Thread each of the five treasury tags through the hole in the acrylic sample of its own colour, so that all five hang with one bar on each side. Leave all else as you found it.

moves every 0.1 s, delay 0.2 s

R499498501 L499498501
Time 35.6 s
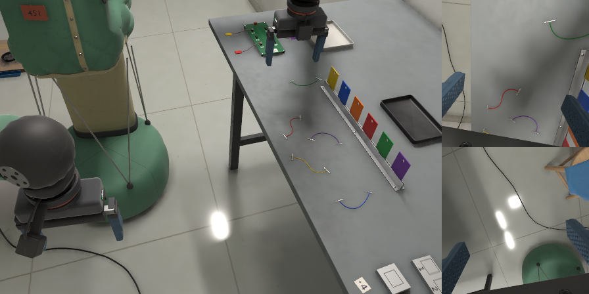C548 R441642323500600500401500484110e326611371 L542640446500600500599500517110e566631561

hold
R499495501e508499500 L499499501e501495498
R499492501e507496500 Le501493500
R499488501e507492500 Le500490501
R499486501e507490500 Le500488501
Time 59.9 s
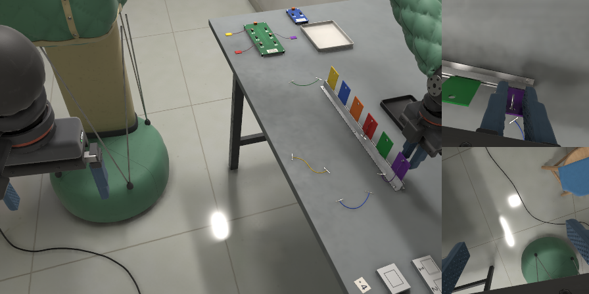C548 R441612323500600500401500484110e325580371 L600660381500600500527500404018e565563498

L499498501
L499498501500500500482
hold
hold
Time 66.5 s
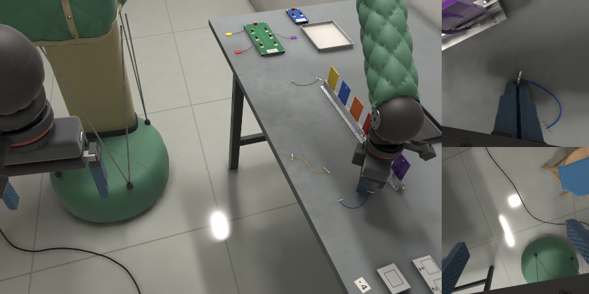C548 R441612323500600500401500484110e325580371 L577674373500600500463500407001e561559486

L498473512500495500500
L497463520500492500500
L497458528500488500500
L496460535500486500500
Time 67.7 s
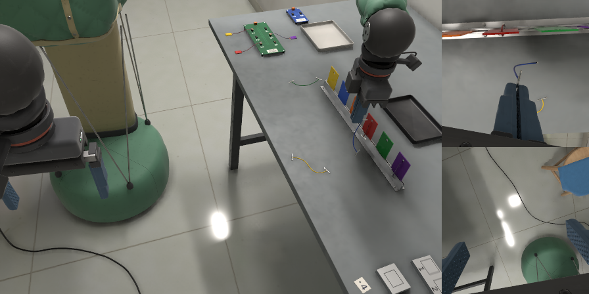C548 R441612323500600500401500484110e325580371 L573649407500600499505499400001e570576534

L496500525501494500500
L496500523501494500500e496547513
L496501529501493500500e494540516
L495499538501491500500e491538523
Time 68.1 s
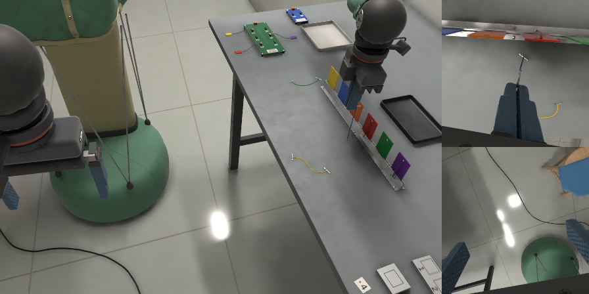C548 R441612323500600500401500484110e325580371 L573649416499600499514499401001e569606543

L494500546501490500500e487544528
L495498545500492500500e487529530
L496502538501495500500e491510529
L497510526e496498520
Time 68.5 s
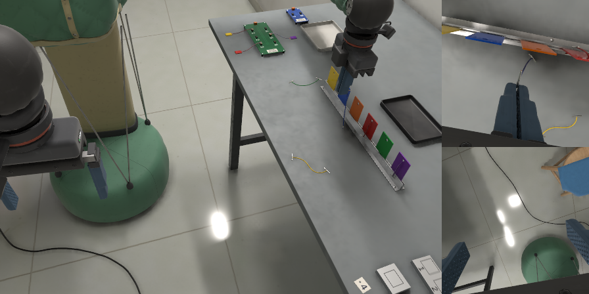C548 R441612323500600500401500484110e325580371 L571649430500600499525499403001e564622552

R499499500 L498516512e499496510
L499517505e500497503
L499513502
hold
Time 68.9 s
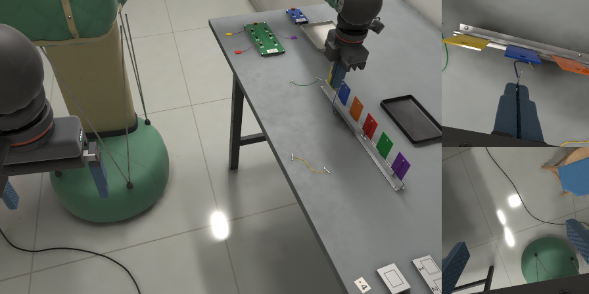C548 R441612323500600500401500484110e326580371 L570655439499600500528500404001e560627562

L499500501
hold
L499498501
hold
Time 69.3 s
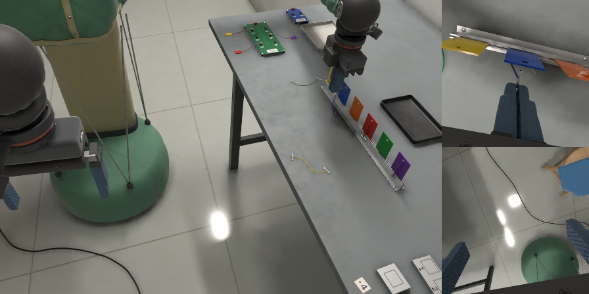C548 R441612323500600500401500484110e325580371 L570657439499600500528500404001e560628563

hold
L499498500
hold
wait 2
L499499501499500499508
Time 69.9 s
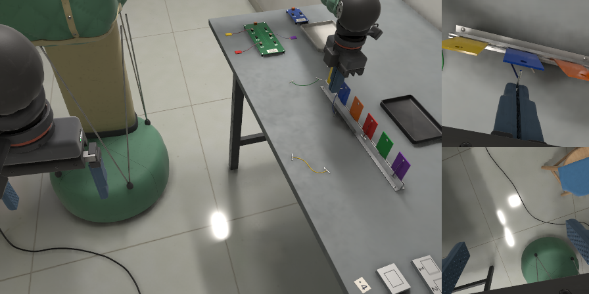C548 R441612323500600500401500484110e325580371 L570657439499600500528500404001e560627562

L501499501
L504498502500500500500
L505497502
L504496502
L502495502500500499508
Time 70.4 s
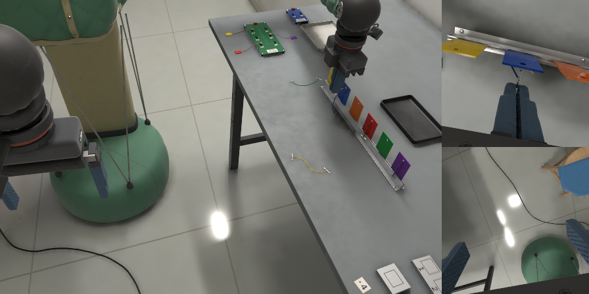C548 R441612323500600500401500484110e325580371 L572657439500600500528500404002e560628563

L502494502
L502495502500500500500
L503497502
L503499502
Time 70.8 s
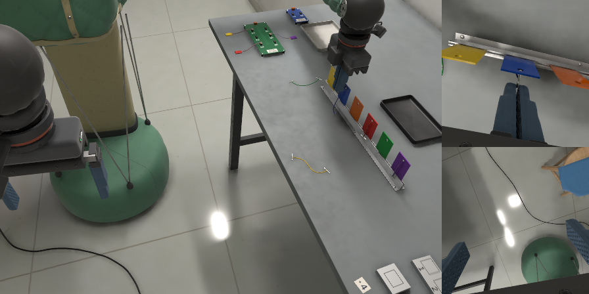C548 R441612323500600500401500484110e325580371 L573656440500600500528500404002e560628563

L503501502
L503501502
L503501502
hold
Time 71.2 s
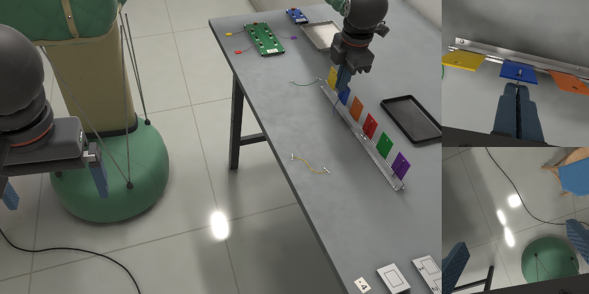C548 R441612323500600500401500484110e325580371 L575656440500600500528500404002e560628563

hold
hold
L499498501500500500516
hold
hold
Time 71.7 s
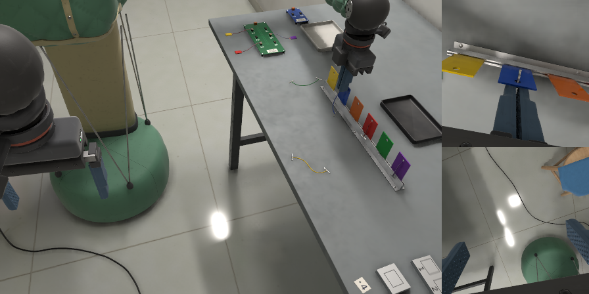C548 R441612323500600500401500484110e325580371 L576657440500600500528500404002e560628563

hold
L498495501
L497487501
L498479501
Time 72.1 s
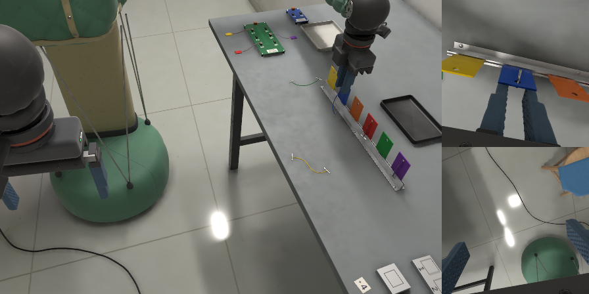C548 R441612323500600500401500484110e325580371 L576657440500600500528500404018e560628563

L502474502
L508478504
L517490506
L520505507
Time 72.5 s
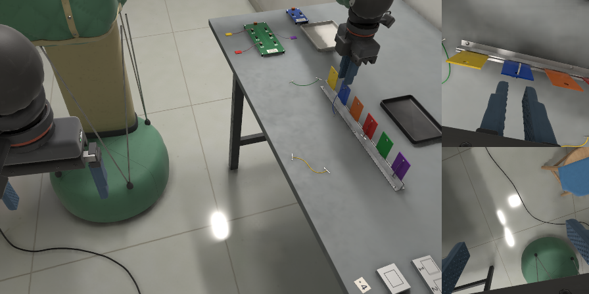C548 R441612323500600500401500484110e325580371 L577649441500600500528500404018e560627562

L511520504e500498502
L501527502e500498503
L497525500
L497518500
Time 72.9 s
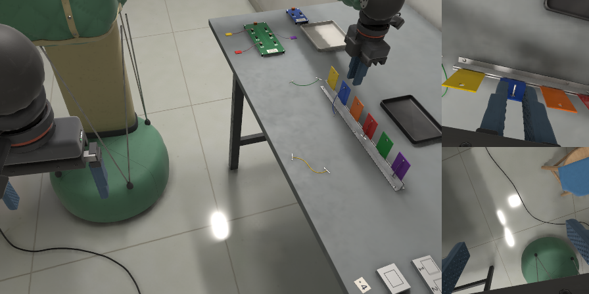C548 R441612323500600500401500484110e325580371 L583655442499600500528500404018e560628564

L497508500
L498501501
hold
hold
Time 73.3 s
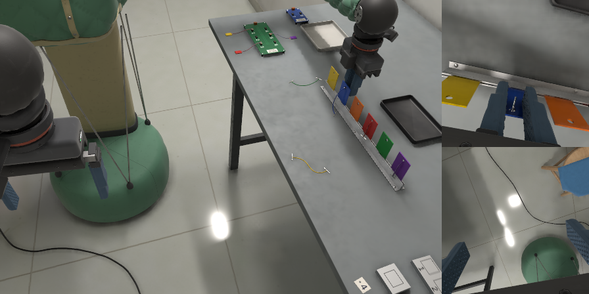C548 R441612323500600500401500484110e325580371 L582660442500600500528500404018e559629565

L499498501500500500482
hold
hold
hold
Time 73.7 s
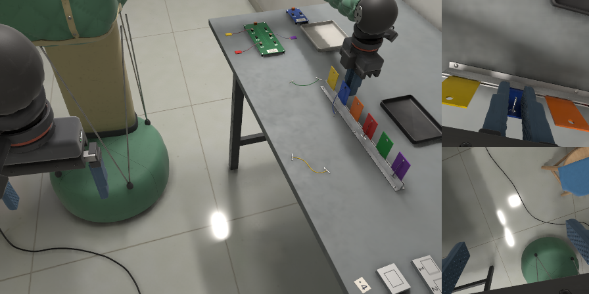C548 R441612323500600500401500484110e325580371 L582660442500600500528500404004e559630565

L500498501
L502498502
L506499503
L511502504
L514506505
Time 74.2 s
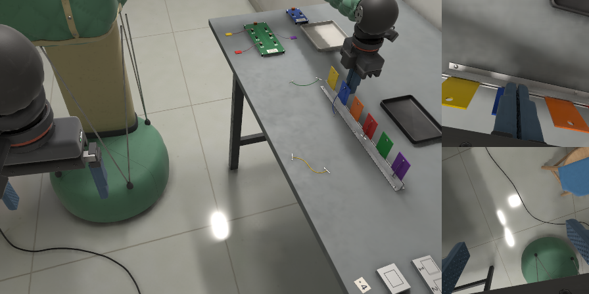C548 R441612323500600500401500484110e325580371 L583660442500600500528500404001e559630565

L514511505
L510511504
L506509504
L502504503
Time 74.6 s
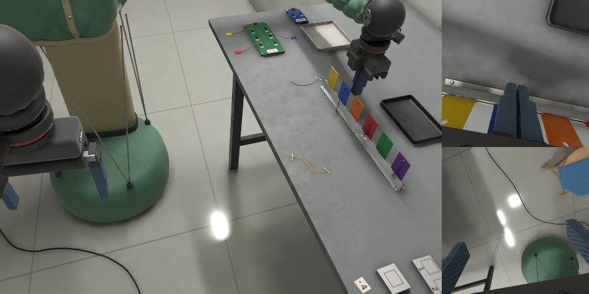C548 R441612323500600500401500484110e325580371 L588663444499600500528500404001e558630565

L500500501
hold
hold
hold
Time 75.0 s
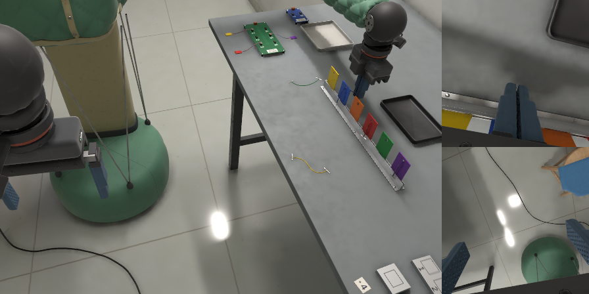C548 R441612323500600500401500484110e325580371 L590666445500600500528500404001e558631566

hold
hold
hold
hold
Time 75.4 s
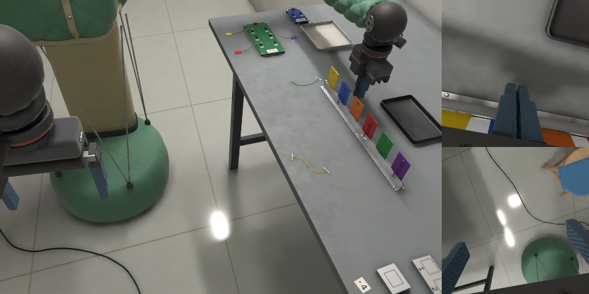C548 R441612323500600500401500484110e325580371 L590666445500600500528500404001e558631566

hold
hold
hold
hold
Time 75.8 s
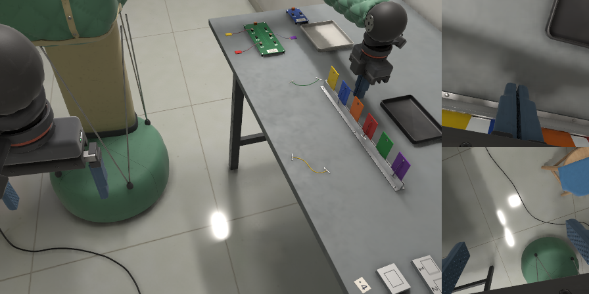C548 R441612323500600500401500484110e325580371 L590666445500600500528500404001e558631566

L499498501500500500512
hold
hold
hold
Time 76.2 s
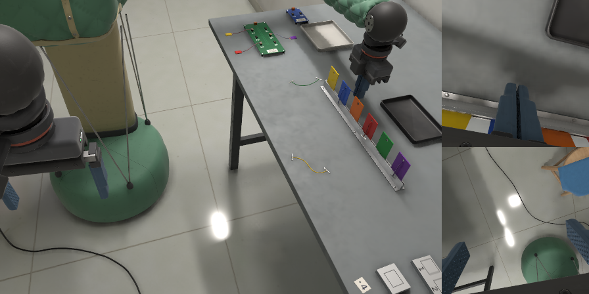C548 R441612323500600500401500484110e325580371 L590666445500600500528500404005e558631566

hold
L498495501
L498489500499499499500
L495477498499497499500
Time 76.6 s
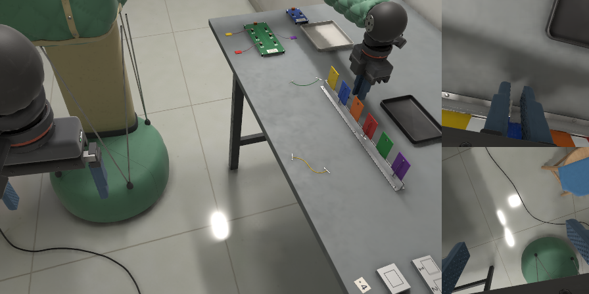C548 R441612323500600500401500484110e325580371 L590666445500600500528500404013e558631566

L490465495500496500500
L483460487500495500500e512476482
L475463478500494500500
L467472471500493500500
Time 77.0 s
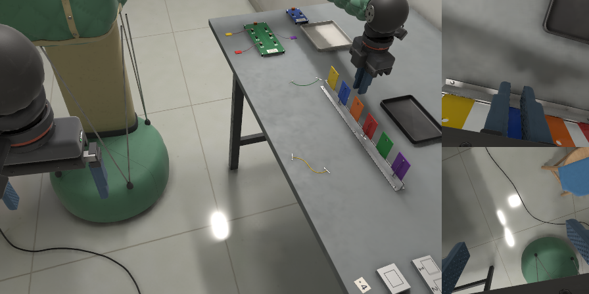C548 R441612323500600500401500484110e325580371 L588658443500600500531499405013e559630564

L463484467500493500500
L461493465500493501500
L460498464500493501500
L460500464500492500500
